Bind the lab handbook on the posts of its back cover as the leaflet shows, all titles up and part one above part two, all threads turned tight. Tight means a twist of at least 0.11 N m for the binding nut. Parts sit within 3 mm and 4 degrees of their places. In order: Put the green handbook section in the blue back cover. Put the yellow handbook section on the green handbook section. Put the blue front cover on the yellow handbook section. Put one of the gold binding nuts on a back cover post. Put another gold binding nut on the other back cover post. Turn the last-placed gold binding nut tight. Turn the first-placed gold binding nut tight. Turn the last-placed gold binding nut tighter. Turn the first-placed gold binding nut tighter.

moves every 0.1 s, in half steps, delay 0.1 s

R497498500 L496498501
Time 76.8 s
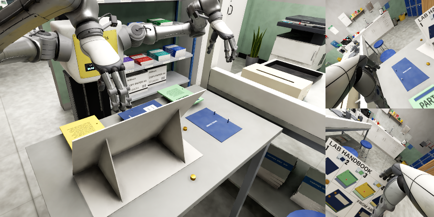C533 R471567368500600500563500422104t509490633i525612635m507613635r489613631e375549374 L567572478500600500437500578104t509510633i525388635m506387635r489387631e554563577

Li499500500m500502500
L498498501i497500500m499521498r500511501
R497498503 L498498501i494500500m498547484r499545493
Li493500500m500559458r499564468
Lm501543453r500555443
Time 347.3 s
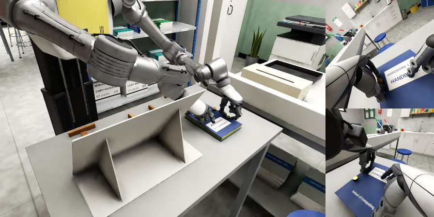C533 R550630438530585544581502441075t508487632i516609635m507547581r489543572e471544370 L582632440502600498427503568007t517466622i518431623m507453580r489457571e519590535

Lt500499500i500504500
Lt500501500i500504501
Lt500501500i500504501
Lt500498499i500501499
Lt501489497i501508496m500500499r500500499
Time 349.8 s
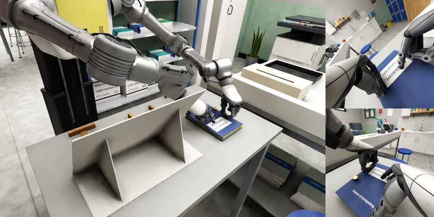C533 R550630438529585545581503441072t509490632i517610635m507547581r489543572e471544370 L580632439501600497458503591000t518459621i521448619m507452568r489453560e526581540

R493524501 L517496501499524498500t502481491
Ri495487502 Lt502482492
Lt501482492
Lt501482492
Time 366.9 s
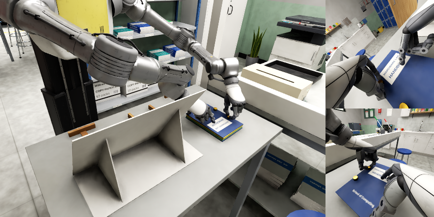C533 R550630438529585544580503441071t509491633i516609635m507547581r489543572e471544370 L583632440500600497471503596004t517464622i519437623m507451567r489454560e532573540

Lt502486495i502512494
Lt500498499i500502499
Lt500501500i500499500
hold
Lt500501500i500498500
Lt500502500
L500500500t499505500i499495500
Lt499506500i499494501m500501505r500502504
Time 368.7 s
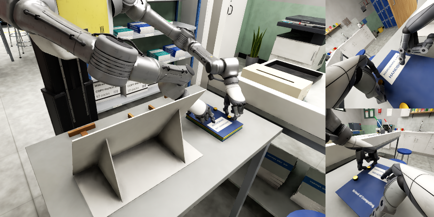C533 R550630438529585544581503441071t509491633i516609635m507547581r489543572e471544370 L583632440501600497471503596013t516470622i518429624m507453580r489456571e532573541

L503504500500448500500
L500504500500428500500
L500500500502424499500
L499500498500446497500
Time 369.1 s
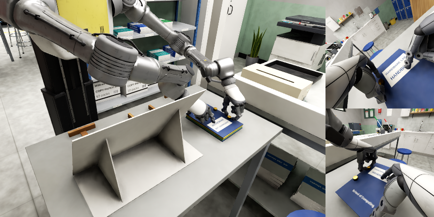C533 R550630438529585544580503441071t509491633i516609635m507547581r489543572e471544370 L584632440501600497444503583013t516470622i518429624m507453580r489456571e527580540

L499500498500474497500
hold
hold
hold
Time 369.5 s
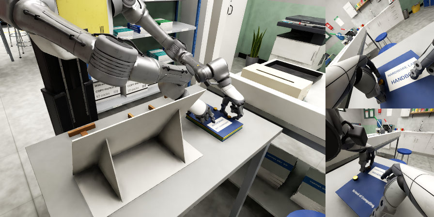C533 R550630438529585544580503441071t509491633i516609635m507547581r489543572e471544370 L584632440502600497425504566013t516470622i518429624m507453580r489456571e522587536

hold
hold
hold
hold
L499500498
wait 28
Lt500498500i500502500
Lt501495500i500505500
L497498500
Lt501495500i501505500
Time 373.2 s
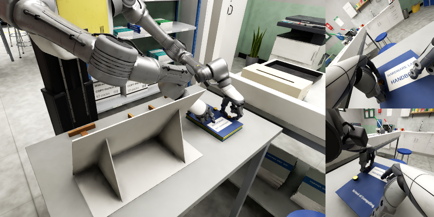C533 R550630438529585544581503441071t509491633i516609635m507547581r489543572e471544370 L584632440503600498426504567010t517468622i518430624m507453580r489456571e522587536

L499500498t500501500i501505500
Lt500501500i501505500
Lt500498499i500501499
Lt501489497i501507496m500500498r500500499
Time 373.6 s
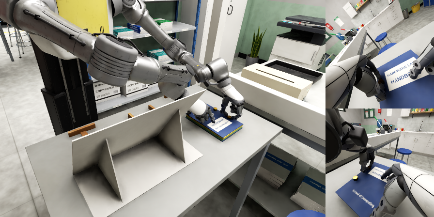C533 R550630438529585544581503441071t509491633i516609635m507547581r489543572e471544370 L584632440503600498426504567007t517467622i519435624m507453580r489456571e522587536

Lt502481493i502515491m500500496r500500497
Lt503476491i504520489
L499500498t502478492i503518491m500500497r500500497
Lt502479492i503517492m500500497r500500497
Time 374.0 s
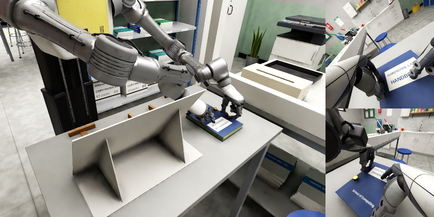C533 R550630438529585544581503441071t509491633i516609635m507547581r489543572e471544370 L584632440503600498426504567003t517464622i519437622m507453577r489456569e522587536

Lt502478491i503518491m500500497r500500497
Lt502478490i497517490m500500497r500500497
Lt503478490m500500497r500499497
Lt503477490m500500497r500499497
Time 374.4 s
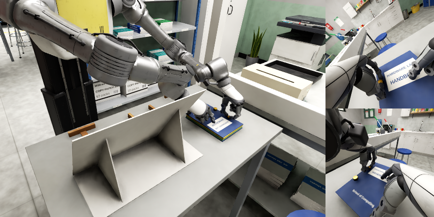C533 R550630438529585545581503441071t509491633i517609635m507547581r489543572e471544370 L583632439503600497426504567002t517464623i522438623m507453573r489456565e522587536

Lt503477490m500500497r500499497
hold
Lt504477490m500499497r500499498
hold
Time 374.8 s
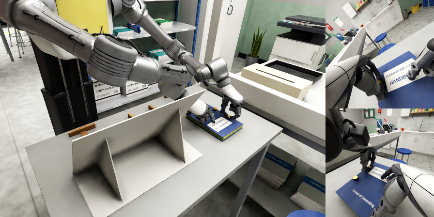C533 R550630438529585545581503441071t509491633i517609635m507547581r489543572e471544370 L583632439502600497426503567003t517464623i520438623m507453570r489455562e522587536

hold
hold
L507504505500500500500
L507504505500508500500
L507504505502516499500
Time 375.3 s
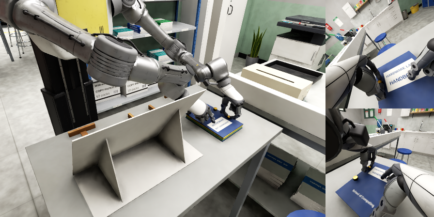C533 R550630438529585545581503441071t509491633i517609635m507547581r489543572e471544370 L583632439502600497428503569003t517464623i520438623m507452568r489454561e523587537

L507504505502518499500
L507504505500520500500
L507504505500520500500
L507504505500522500500
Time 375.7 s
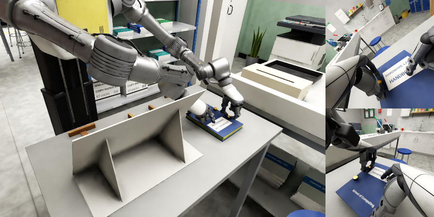C533 R550630438529585545581503441071t509491633i517609635m507547581r489543572e471544370 L583632439502600497437503577003t517464623i519438623m507452568r489454561e525584538

L507504505500522500500
L505504503500520500500
L505504503500520500500
L505504503500522500500
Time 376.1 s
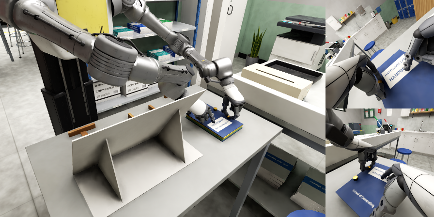C533 R550630438529585545581503441071t509491633i517609635m507547581r489543572e471544370 L583632439502600497449503586003t517464622i519438623m507452568r489454561e527580540

L505504503502522499500
L507504502500520500500
L507504502500512500500
L507504502500506500500
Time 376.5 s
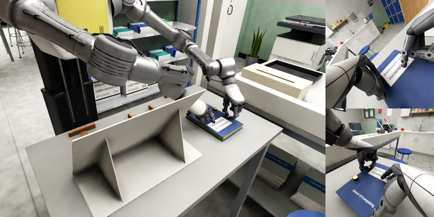C533 R550630438529585545581503441071t509491633i517609635m507547581r489543572e471544370 L583632439501600497461503592003t517464622i519438623m507452568r489454561e530575541

hold
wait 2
L500500500500500500500
hold
hold
